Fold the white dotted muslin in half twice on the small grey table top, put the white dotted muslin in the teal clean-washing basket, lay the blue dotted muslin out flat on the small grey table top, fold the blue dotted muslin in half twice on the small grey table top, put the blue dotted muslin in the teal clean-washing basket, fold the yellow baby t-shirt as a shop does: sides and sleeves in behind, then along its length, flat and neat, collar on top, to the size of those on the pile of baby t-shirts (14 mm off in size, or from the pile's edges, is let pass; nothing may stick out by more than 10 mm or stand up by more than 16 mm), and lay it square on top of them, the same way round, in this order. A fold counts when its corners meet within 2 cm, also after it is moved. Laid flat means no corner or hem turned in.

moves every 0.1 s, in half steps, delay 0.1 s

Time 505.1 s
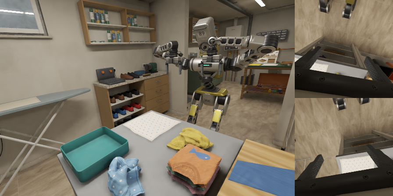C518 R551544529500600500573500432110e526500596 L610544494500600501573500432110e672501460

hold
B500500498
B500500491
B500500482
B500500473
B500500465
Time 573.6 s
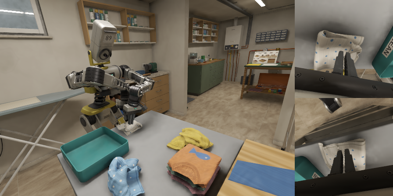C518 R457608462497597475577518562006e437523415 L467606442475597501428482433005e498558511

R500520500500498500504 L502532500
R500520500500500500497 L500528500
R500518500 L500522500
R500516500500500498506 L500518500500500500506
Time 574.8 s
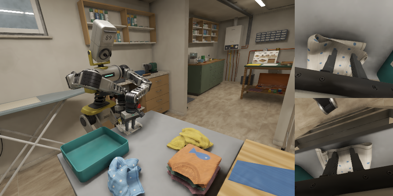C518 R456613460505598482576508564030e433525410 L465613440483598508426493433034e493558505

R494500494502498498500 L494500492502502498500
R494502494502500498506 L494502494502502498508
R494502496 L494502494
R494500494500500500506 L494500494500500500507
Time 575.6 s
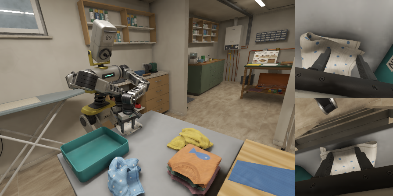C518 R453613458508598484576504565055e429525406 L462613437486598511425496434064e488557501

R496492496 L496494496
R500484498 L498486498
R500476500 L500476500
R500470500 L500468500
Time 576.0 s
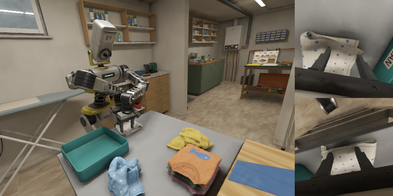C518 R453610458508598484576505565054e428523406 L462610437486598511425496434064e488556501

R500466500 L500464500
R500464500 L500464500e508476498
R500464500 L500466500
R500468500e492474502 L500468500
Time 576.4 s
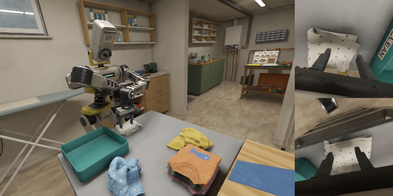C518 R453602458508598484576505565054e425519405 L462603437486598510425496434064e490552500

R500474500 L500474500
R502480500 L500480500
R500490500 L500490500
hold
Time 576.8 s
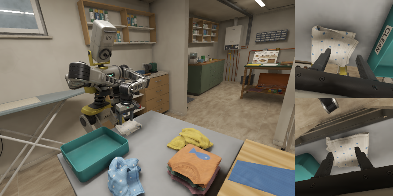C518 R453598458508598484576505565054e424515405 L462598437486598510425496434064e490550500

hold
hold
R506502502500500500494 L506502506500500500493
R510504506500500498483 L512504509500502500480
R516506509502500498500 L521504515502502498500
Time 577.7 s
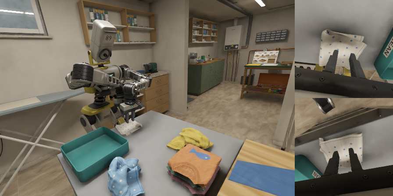C518 R458600460509598485577502564013e428517407 L469600442488598512424498436016e495551504

R523510511502502498493 L529510521502502500490
R523514511 L529512521502504498500
R521516511502500498495 L527514519502504498495
R516520509 L521520515
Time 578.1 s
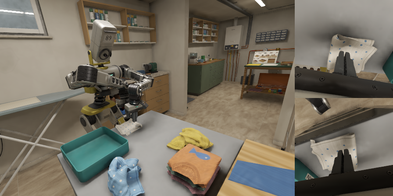C518 R463603463510598486578501563000e431520410 L475603446489598513422500437000e499552508

R512528509 L517528511
R508532508 L508532508
R504530504e512514509 L504530506
R502526502 L502526502
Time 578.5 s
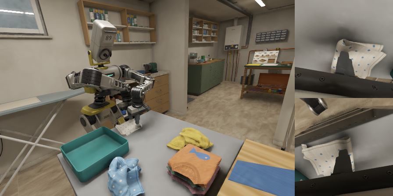C518 R465609464511598486578500563000e434524412 L477609448489598514422500437000e499555511

R502518502 L502520500
R502510502 L502510502
R502504502 L504502504
R504500504 L506500506
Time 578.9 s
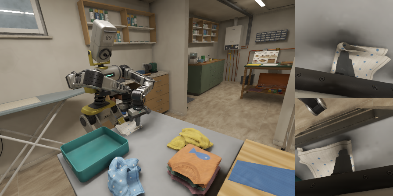C518 R466612465511598486578500563000e435525412 L478611448489598514422500437000e499556511

R506500504 L508500506
R506500506 L510500506
R506500506500502500500 L510500506
R506500506 L508500508
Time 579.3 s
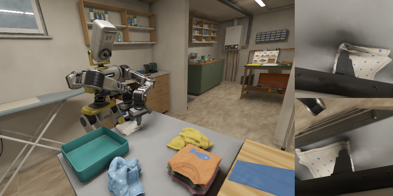C518 R467611466511598486578500563000e437526413 L480612450489598514422500437000e500556513

R506500506 L508500508
R506500504 L506500506
R504500504 L506500504
hold
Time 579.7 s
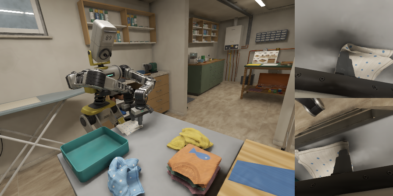C518 R468611467511598486578500562000e437526414 L482612451489598514422500437000e502556514

hold
hold
R500490498 L500490500
R498478498500500500510 L498478498500500500510
R492470492500500500506 L492470492500500498506
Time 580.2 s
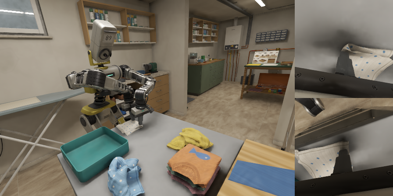C518 R468610467511598486578500562000e437525414 L482610451489598514422500437003e502555514

R483470487 L481470485498502498500
R473474479502500502500 L471474477498504498505
R465482476504502502515 L465482474498506498515
R461488474504502502500e461484470 L463488470498506498500
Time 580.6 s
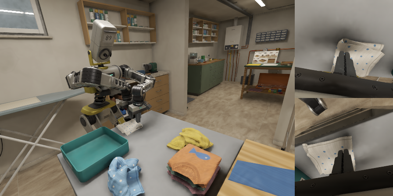C518 R464604464510599487578500562005e431521409 L477604447490599513421500439015e499553509

R461492472502502502507 L461490468498504498507
R461494472 L461494470e473488469
R461498472500500502506 L461498470498502500506
R461500472 L461500468
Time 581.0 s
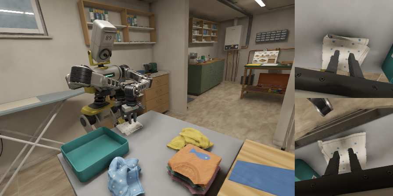C518 R455602458509599489579500561030e422519403 L469602441492599512419500441030e493551502

R461502472500500500506 L461502468500500500505
R461502472 L463502470
R465502476 L465504472500500500503
R471504479 L471504477
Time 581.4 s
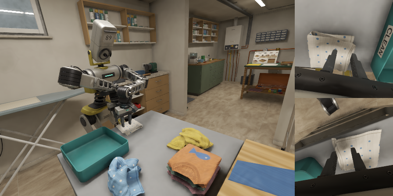C518 R446603452509599489579499562036e412519397 L460603434492599512419500441038e484550496

R479504485 L477504483
R488502493 L488502491
R496500496500500502503
hold
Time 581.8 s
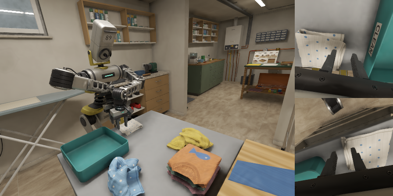C518 R443603449509599489579500562037e409520396 L456603431492599512419500441038e481550494

R502500500
hold
hold
hold
R500504502 L500504502
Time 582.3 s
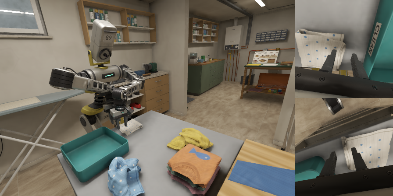C518 R443603449508599489579500562039e409520396 L456603431492599512419500441038e481550494

R500508502 L500508502
R502514504 L500514504498500500500
R502516506498500500500 L498516504
R500518506 L500518506498500502500
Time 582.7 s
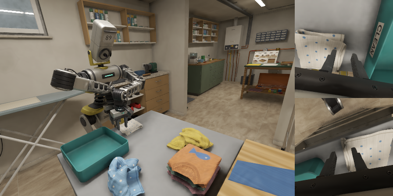C518 R443606450508599489579501562039e411522396 L456606432492599511419500441038e482552495

R500518504 L500518506
R500518504500500502500e516508509 L500520506
R502518504 L498520504
R502518502 L500518502
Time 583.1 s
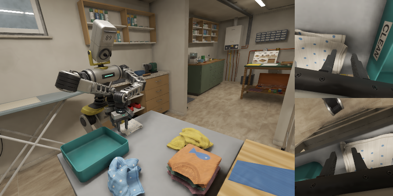C518 R443610451507599488579502561039e414524398 L456610433491599510419499441038e483554496

R500518502 L500516500
R498514500 L500514500
R500510500500500500494 L500512500500500500495
R502506500 L502506500
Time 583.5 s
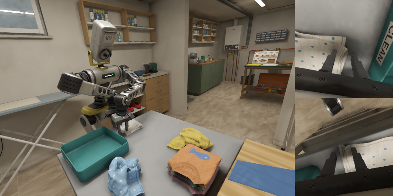C518 R443613451507599488579502562039e415526398 L456613433491599510419499441033e482556496

R504502502500502500489 L502502502500500500494
R504500504 L504500504
R504500504500500500490 L504502504500500500490
R504502504500500500490 L506502504500500500490
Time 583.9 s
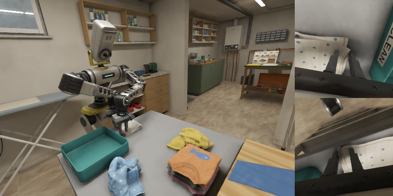C518 R444613452507599488579501561018e416526398 L457613434491599510419499441017e483556497

R504502504500500500497 L506502504500500500497
R504500504 L506500504
R504500504500500500495 L504500504500500500495
R504500504 L504500504
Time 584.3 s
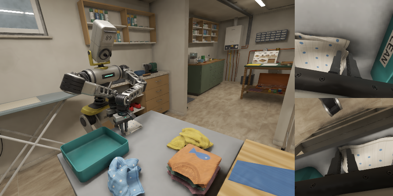C518 R445613452507599488579501561010e417526399 L458613434491599510419499441010e484556497

R504502504500500500496 L504502504500500500497
R506502504 L506502504
R506502504 L506502504500500500495
R506502504
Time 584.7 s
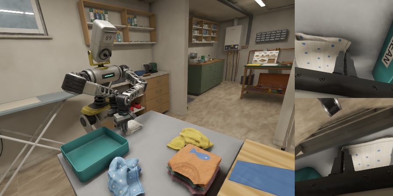C518 R446613453507599488579502561004e419527399 L459613435491599510419499442002e485556498

R504500504 L504502502
hold
L502500502
R502498500 L502496500
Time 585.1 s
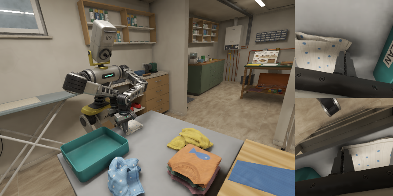C518 R447613453507599488579502561004e419527400 L460613435491599510419499442002e486556499

R502494500 L502494500
R502488500 L502488500
R502486500 L502484500
R504484500 L504484500
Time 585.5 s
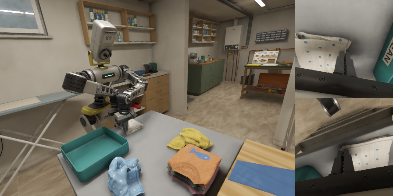C518 R447611453507599488579501561004e419525400 L460611436491599510419499442002e486555499

R504484500 L504484500
R502486500 L502486500e504486498
R502490500 L502490500
hold
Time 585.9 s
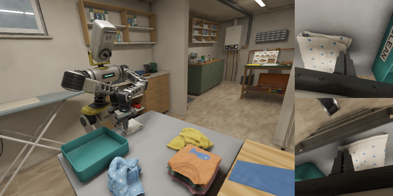C518 R448608453507599488579501561004e418523400 L461608435491599510419499441002e487553499

hold
hold
R502496502 L502496500
R504490504 L504490502
R508484504 L506484504
